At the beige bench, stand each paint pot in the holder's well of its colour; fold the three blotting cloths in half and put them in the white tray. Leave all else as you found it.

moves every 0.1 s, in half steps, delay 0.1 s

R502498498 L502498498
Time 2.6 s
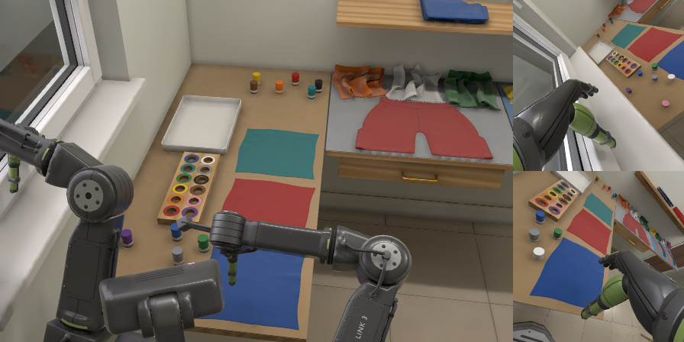C538 R491742479500600499530501595096t515488623i521606624m504606625r487607622l472604602e557696434 L380687494500600500471500404096t515512623i521394624m504394625r487393622l472396602e434658442

B501498501
B504491503
B507482506
L510494498 B511473509
B515465511
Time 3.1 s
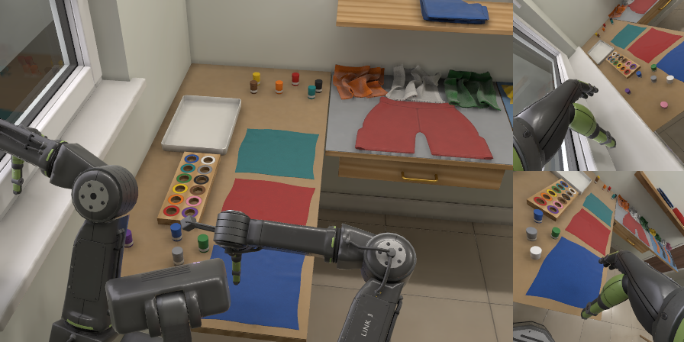C538 R496741480501600499528501596096t515488623i521606624m504606625r487607622l472604602e564696436 L385687493501600500472500404096t515512623i521394624m504394625r487393622l472396602e441658442

B518457514
B521451517
B523446518
B525442519
B527438521
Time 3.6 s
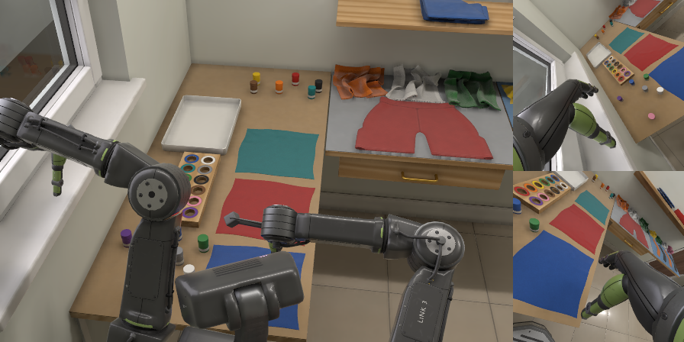C538 R516742484501600499523501597096t515488623i521606624m504606625r487607622l472604602e583696443 L405687491501600500477500403096t515512623i521394624m504394625r487393622l472396602e460658443

B527437521
B528436521
B527438521
B526439521
B525442520
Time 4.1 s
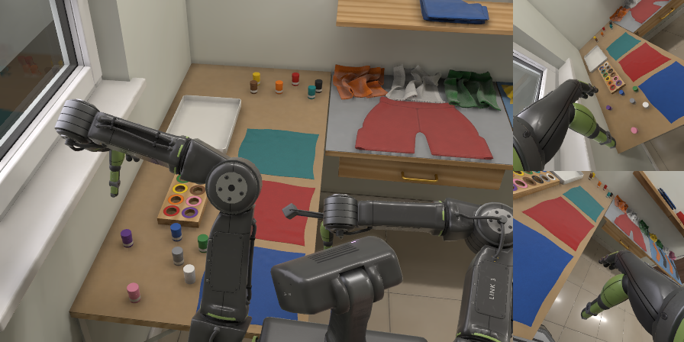C538 R547742493500600499515501599096t515488623i521606624m504606625r487607622l472604602e619696459 L435687490501600500486500401096t515512623i521394624m504394625r487393622l472396602e496658448

B523447518
B520453515
B517459513
B514467511
B510475509
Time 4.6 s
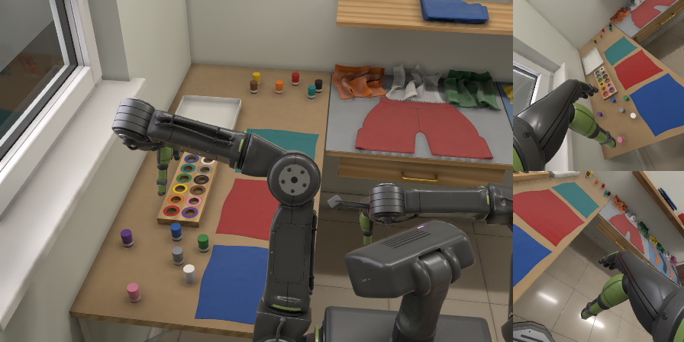C538 R565742500500600499509501600096t515488623i521606624m504606625r487607622l472604602e638696469 L454686491500600500491500400096t515512623i521394624m504394625r487393622l472396602e516658452

B507483506
hold
hold
hold
hold
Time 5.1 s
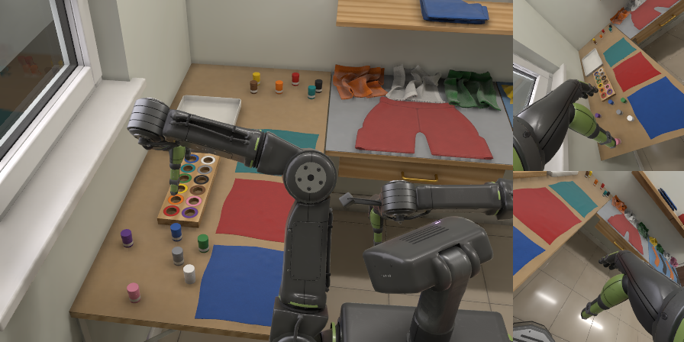C538 R569742502500600499508501600096t515488623i521606624m504606625r487607622l472604602e644696473 L458687491500600500493500400096t515512623i521394624m504394625r487393622l472396602e523658453

hold
hold
hold
hold
hold
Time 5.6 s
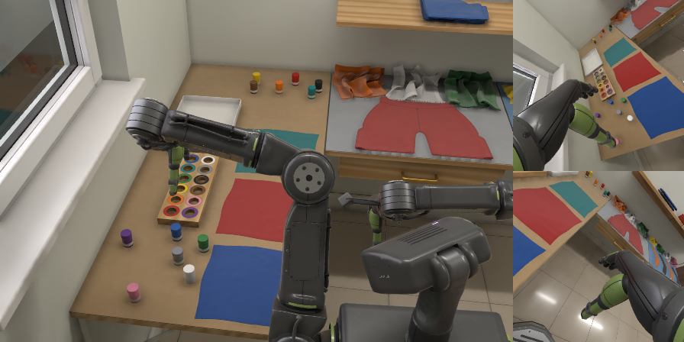C538 R569742502501600499508501600096t515488623i521606624m504606625r487607622l472604602e644696473 L458687491501600500493500400096t515512623i521394624m504394625r487393622l472396602e522658453

B501499501
B503497505
B508493512
B514489521
B519484528
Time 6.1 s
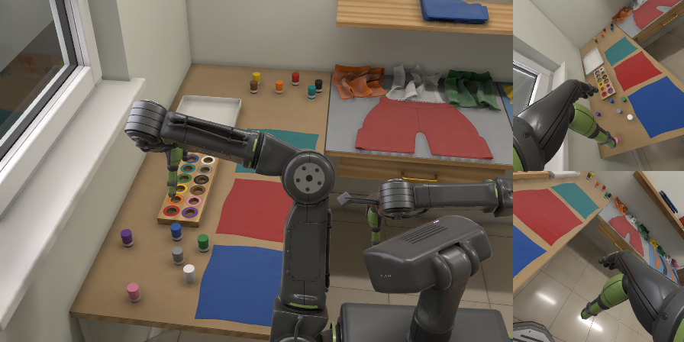C538 R568741504501600499505501600096t515488623i521606624m504606625r487607622l472604602e645696478 L458687490501600500496500400096t515512623i521394624m504394625r487393622l472396602e524658454

B523480535
B528477541
B533474548
B537471555
B540468560
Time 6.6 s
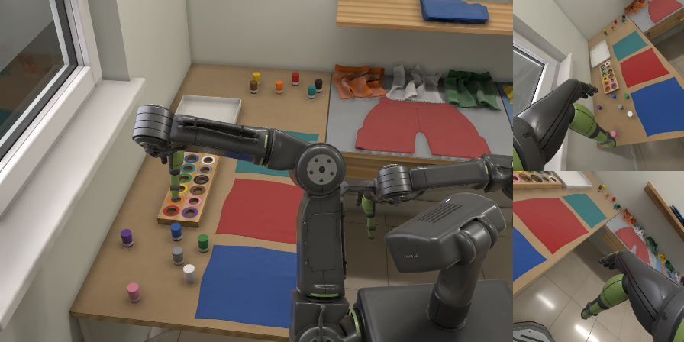C538 R564741518501600499488501599096t515488623i521606624m504606625r487607622l472604602e644696504 L457687486501600500512500401096t515512623i521394624m504394625r487393622l472396602e528658461

B543465564
B547463569
B551461574
B553459577
B555458580
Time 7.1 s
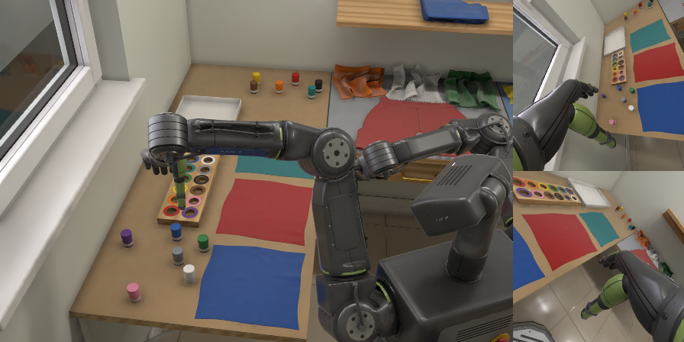C538 R553741538501600500462501593096t515488623i521606624m504606625r487607622l472604602e633696545 L458687478501600500538500408096t515512623i521394624m504394625r487393622l472396602e533658473

L503498504 B556458581
B557457583
B559455585
B558456585
B558456584
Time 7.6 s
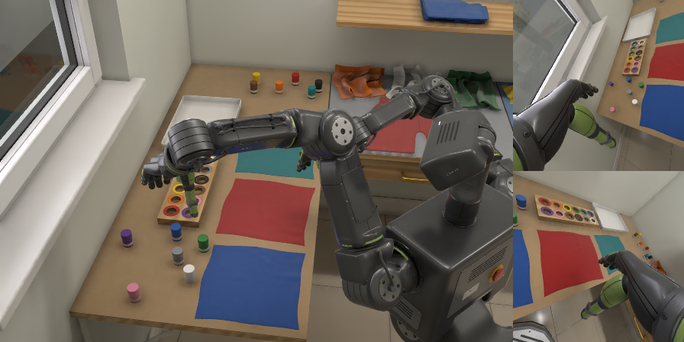C538 R536742555501600500438501579096t515488623i521606624m504606625r487607622l472604602e613696580 L461686472500600500562500422096t515512623i521394624m504394625r487393622l472396602e534658486

B558456584
B556458581
B554459578
B551460575
B549462572
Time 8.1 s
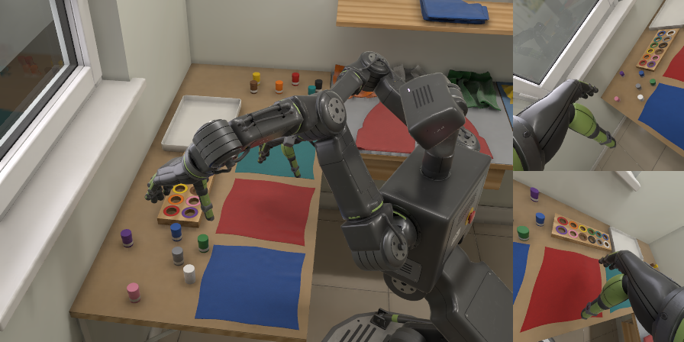C538 R510742568501600500416501554096t515488623i521606624m504606625r487607622l472604602e571696620 L467687465500600500585500447096t515512623i521394624m504394625r487393622l472396602e531658504

B545465567
B542467562
B538469557
B535472551
B530475545
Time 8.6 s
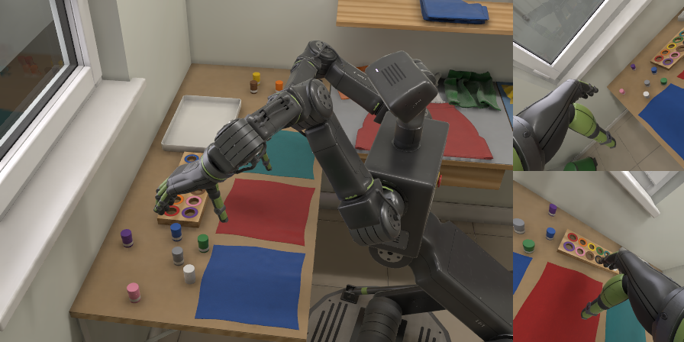C538 R490742571501600500406501533096t515488623i521606624m504606625r487607622l472604602e538696636 L472687462500600500594500467096t515512623i521394624m504394625r487393622l472396602e525658513

B525479538
B521483531
B516487524
B511490517
B506494509
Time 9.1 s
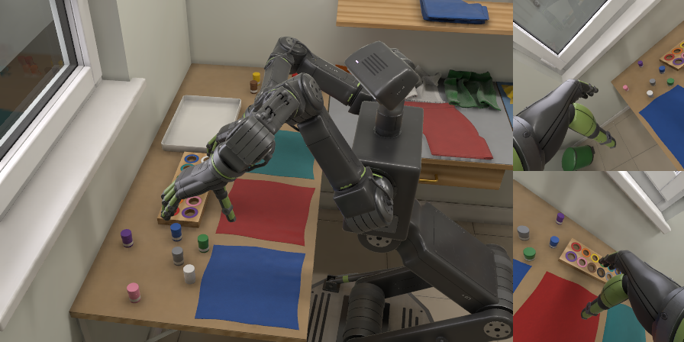C538 R481742571501600500403501523096t515488623i521606624m504606625r487607622l472604602e523695640 L474687460500600500597500477096t515512623i521394624m504394625r487393622l472396602e522658517

hold
hold
R502498500
hold
hold
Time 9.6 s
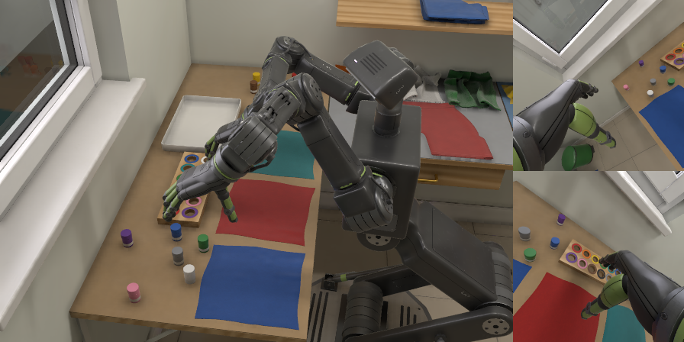C538 R481742571501600501403501522096t515488623i521606624m504606625r487607622l472604602e520696641 L475687460500600501598500478096t515512623i521394624m504394625r487393622l472396602e522658518

hold
hold
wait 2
Lr500501500
Li501500500m501500500r500518501l500505503
Li502500500r500547490l503533506
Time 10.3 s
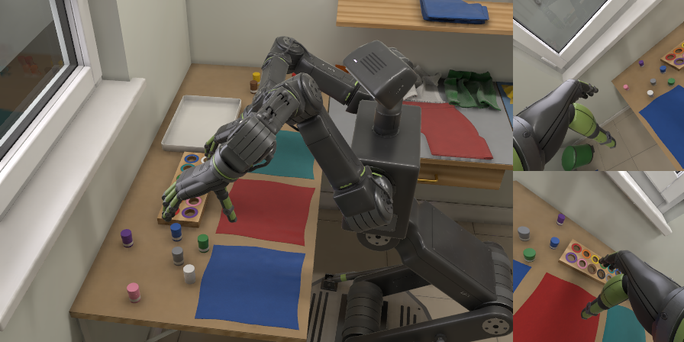C538 R480742571501600500403501523096t515488623i521606624m504606625r487607622l472604602e520696641 L474687460500600501598500478096t515512623i521394624m504394625r487399622l472397603e522658518

Li502500500m502500500r502562461l507560489
Lr503542450l507556459
Lr501516459l502527455
Lr501502482
Ll501499493
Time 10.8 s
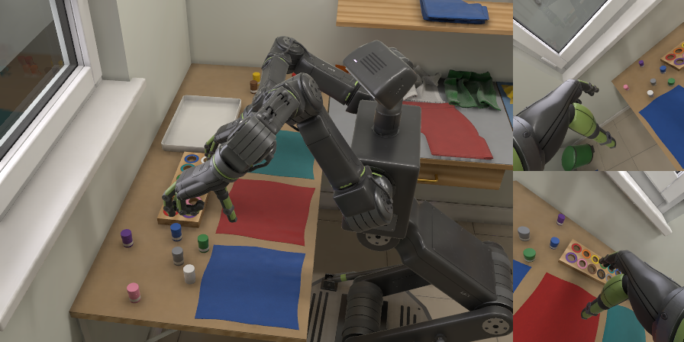C538 R481742571501600500403501523096t515488623i521606624m504606625r487607622l472604602e520696641 L474687460500600501598500478096t515512623i523394624m506394625r490460568l478461564e522658518

Lr500500498l501501497
Rr500499500 Ll501500498
Ri501500500m501500500r500482501l500495503
Ri502500500r501452490l503467506 Ll500499499
Ri502500500m502500500r502439461l507440489
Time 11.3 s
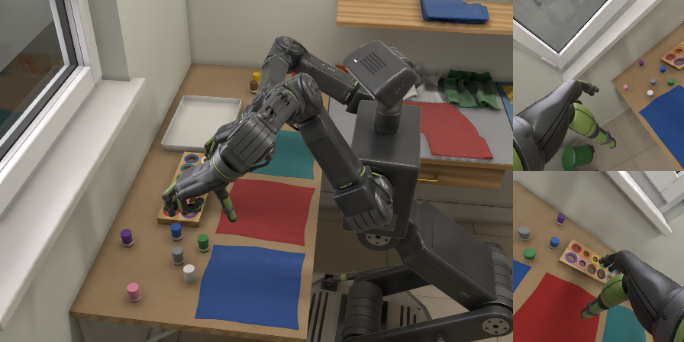C538 R480742571501600500403501523096t515488623i522605624m505606625r488582621l473592608e520696641 L474687460500600501598500478096t515512623i523394624m506394625r490460566l479461561e522658518

Rr502458450l507444459 Ll500500499
Rl502473455
Rr501498482l501496474
hold
R503498504t500504501i500494501m500495500r500500495l501501496
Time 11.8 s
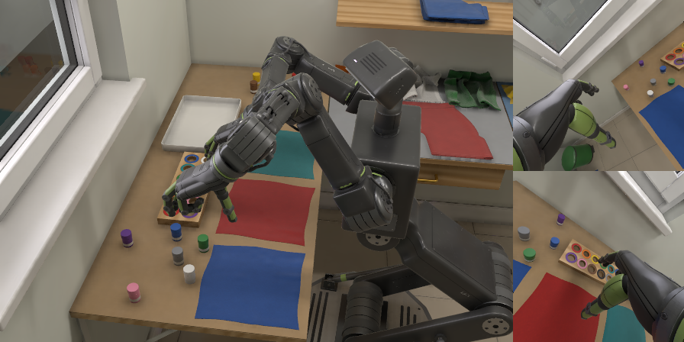C538 R481742571501600500403501523096t515488623i523606624m506606625r490540568l479538563e520696641 L474687460500600501598500478096t515512623i523394624m506394625r490460566l478461560e522658518

R502498512500502500500t500512501i500485501m500488500
R505500524500504500500t500512501i500486501m500488500
R507502543500506500500t500513500i501489500m500488500
R508502566500508500500t500512500i501489500m500488500
R509504584500512500500t500513500i500489500m500488500
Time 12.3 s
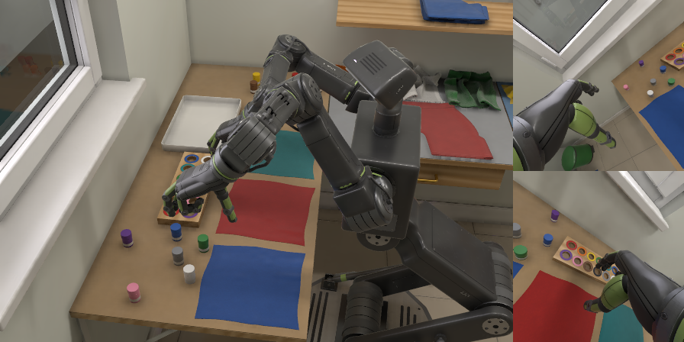C538 R481742578501600500403501526071t515504624i524588626m506591625r490540566l479539560e522696645 L474687460500600501598500478096t515512623i523394624m506394625r490460566l478461560e522658518

R511506594500514500500t500503500i499500500m500499500
R512506600500514500500t500514499i499495499m500494499r500500499l500500498
R510504600500514500500t500503500i500497500m500495500r500500501l500500499
R510504600500514502500t500502500m500495500r500500501
R510504600500514502500
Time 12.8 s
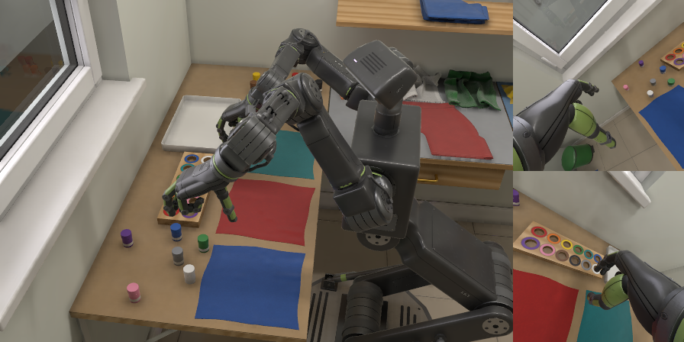C538 R484744603501600500407501538047t515517624i523578625m506579625r490540566l479539559e533700664 L475687460500600501598500478096t515512623i523394624m506394625r490460566l478461560e522658518

R512506600500516500500
R512506600500516500500
R510506598502514500500
R510506598502514500500
R510506600500514500500
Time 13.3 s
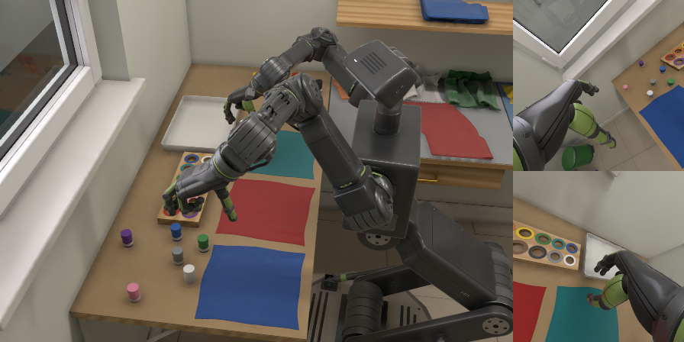C538 R487746633501600500414501551048t515516624i523578626m506579625r490540566l479539559e554707682 L475686460500600501598500478096t515512623i523394624m506394625r490460566l478461560e522658518

R510504600500514500500e568518535
R512504600500516500500e565514527
R512504598500516500500
R510506596500514500500
R510506598502514502500
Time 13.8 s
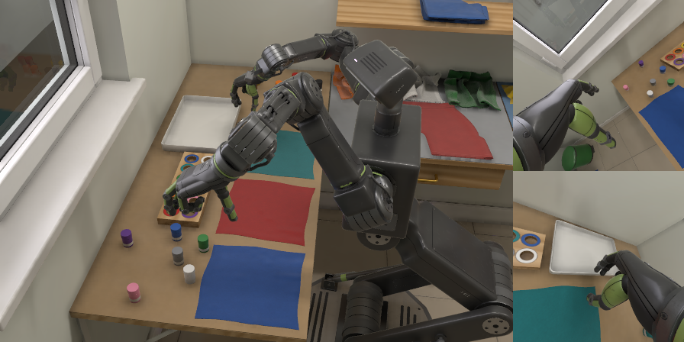C538 R490748660501600499422501562048t515516624i523578626m506579625r490540566l479539559e571713689 L475686460500600501598500478096t515512623i523394624m506394625r490460566l478461560e522658518

R510506598502514502500
R510506598500514500500
R510506596500514500500
R510504598502516500500
R512504598502516500500
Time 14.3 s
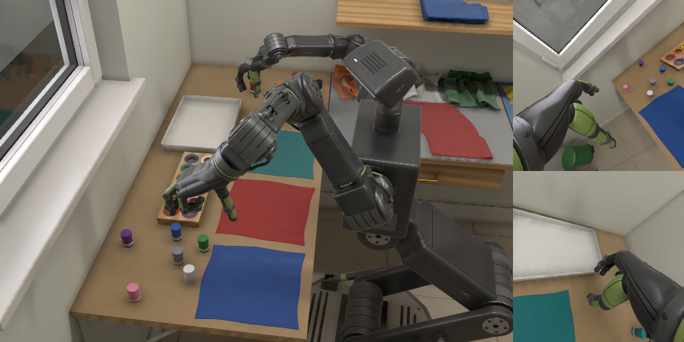C538 R493750686501600499431501572048t515516624i523578626m506579625r490540566l479539559e582717691 L475686461500600500598500478096t515512623i523394624m506394625r490460566l478461560e522658518

R512504596500514502500
R509508592500514502500
R508508590500514500500
R506512580502514500500
R505516573502512500500
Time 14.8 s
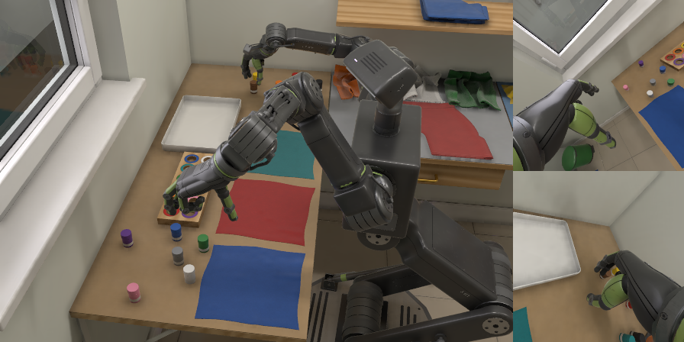C538 R496753711500600499441501581048t515516624i523578626m506579625r490540566l479539559e586720692 L475686461500600500598500478096t515512623i523394624m506394625r490460566l478461560e522658518

R504518567502512502500
R503520563500512502500e496496499
R502520561500512500500
R500518559502512500500
R501518553502510500500
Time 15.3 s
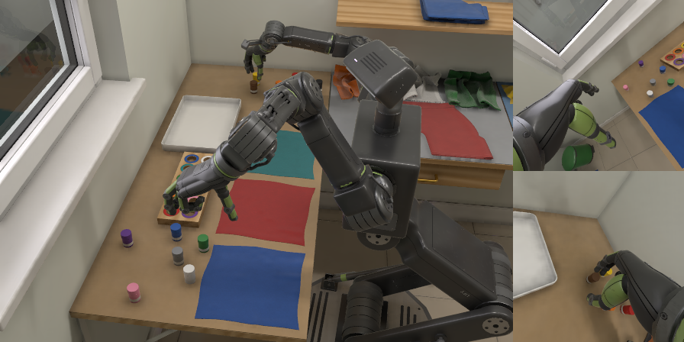C538 R497759729500600499450501587048t515516624i523578626m506579625r490540566l479539559e584720692 L475686461500600500598500478096t515512623i523394624m506394625r490460566l478461560e522658518

R501516547502508500500
R503510532500506500500
R502504518500504502500
R502500510
hold
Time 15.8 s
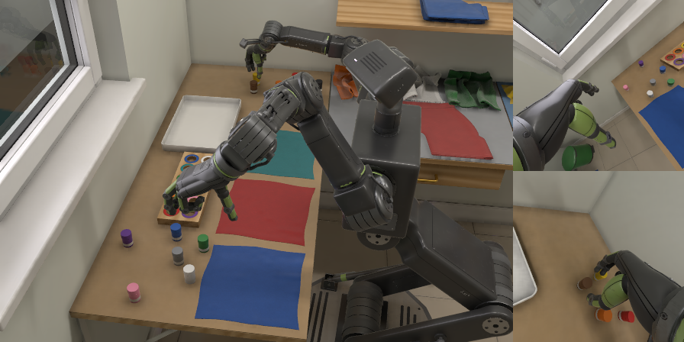C538 R497762737500600499454501589048t515516624i523578626m506579625r490540566l479539559e581720691 L475686461500600500598500478096t515512623i523394624m506394625r490460566l478461560e522658518

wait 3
R500496498
R501494496
hold
hold
R500496498
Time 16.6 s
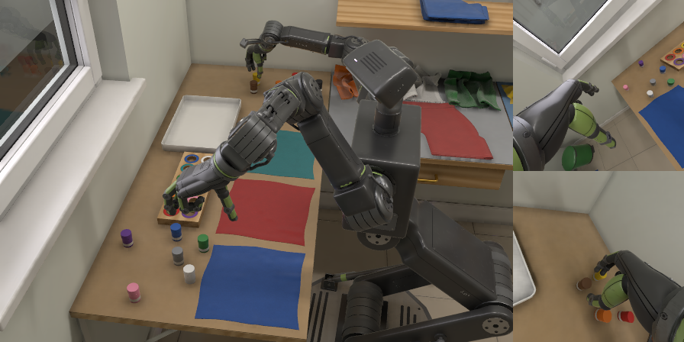C538 R497762737500600500455500589048t515516624i523578626m506579625r490540566l479539559e582720692 L475686461500600500598500478096t515512623i523394624m506394625r490460566l478461560e522658518

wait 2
R500502498
R498508500
R494518501502502500500
R492528502
R494532501
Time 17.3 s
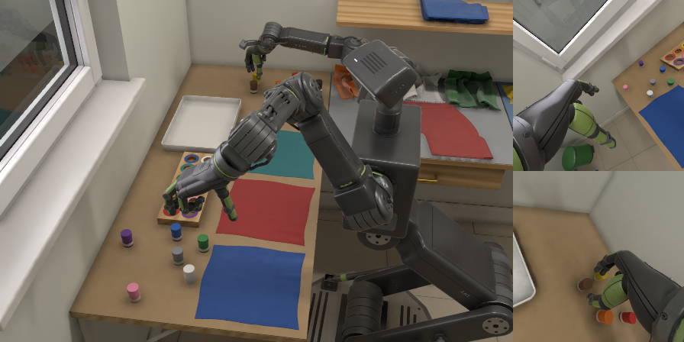C538 R496765738500600500455500589048t515516624i523578626m506579625r490540566l479539559e580721691 L475686461500600500598500478096t515512623i523394624m506394625r490460566l478461560e522658518

R496532501
R498528500
R500524498
R500518498
R500510498
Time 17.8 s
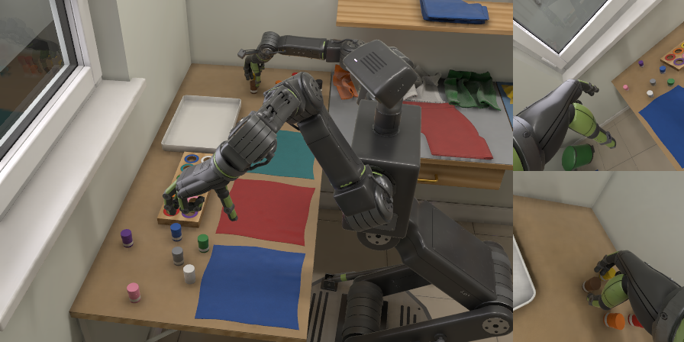C538 R495773738500600500455500589048t515516624i523578626m506579625r490540566l479539559e579723691 L475686461500600500598500478096t515512623i523394624m506394625r490460566l478461560e522658518

hold
R502498498
hold
hold
Rt500504500i500495500m500495500
Ri500494500
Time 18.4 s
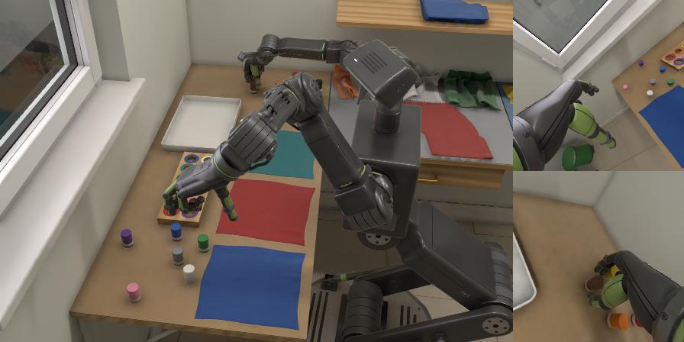C538 R495775738500600500455500589048t515516624i523578626m506579625r490540566l479539559e580723691 L475686461500600500598500478096t515512623i523394624m506394625r490460566l478461560e522658518

Rt500504500i500494500m500495500
Rt500504500i500494500m500495500
Rt500504500i500494500m500495500
Rt500504500i500494500m500495500
Rt500504500i500494500m500495500
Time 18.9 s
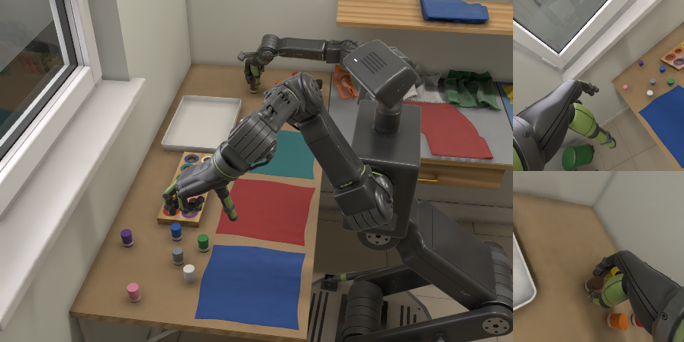C538 R495775738500600500455500589032t515522624i523568626m506570625r490540566l479539559e580723691 L475686461500600500598500478096t515512623i523394624m506394625r490460566l478461560e522658518

Rt500504500i500494500m500495500
Rt500505500i500493500m500495500
Rt499500500i500498499m500495500
Rt500504499i500497499m500499499r500500499
Rt501510497i499495498m500498498r500501498l500500499
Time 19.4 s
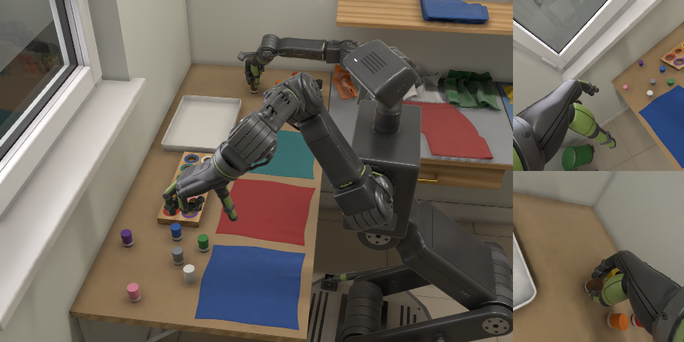C538 R495774738500600500455500589024t515524625i524561626m506564626r490540566l479539559e580723691 L475686461500600500598500478096t515512623i523394624m506394625r490460566l478461560e522658518

Rt501515496i499494498m500496498r500500497l500500497
Rt501513497m500495498r500500497l501500497
Ri499493498m500494498r500500497
Ri499492498r500500497l501501498
Rt502513497r500500497l500500498
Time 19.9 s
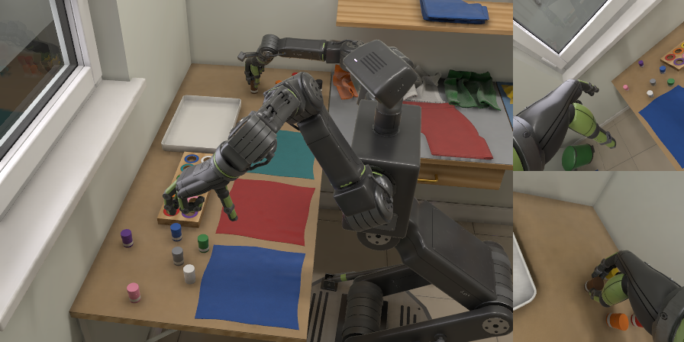C538 R495775738500600500455500589022t515526624i524561626m506564625r490540562l479540556e580723691 L475686461500600500598500478096t515512623i523394624m506394625r490460566l478461560e522658518

Rm500494498r500500497l500500498
Rt502514497r500501497l500500498
Rl500501498
R502490498i498492497r500501498l500501498
R502482498
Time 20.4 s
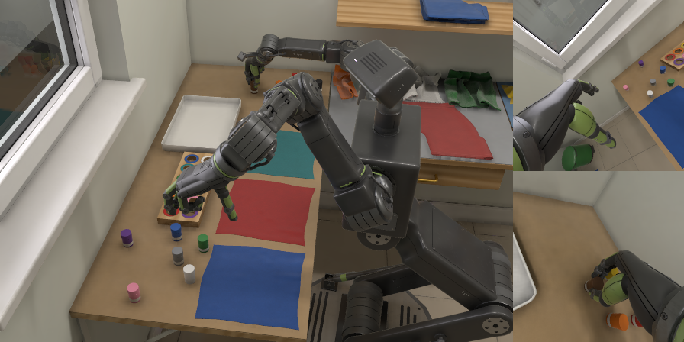C538 R495775738500600500455500589021t515527624i524561626m506564625r490541558l478541553e580723691 L475686461500600500598500478096t515512623i523394624m506394625r490460566l478461560e522658518

R500468500
R500456498r499501499l500501499
R498446492
R499444486500498500500
R494450471500494500500m500493497r500501499
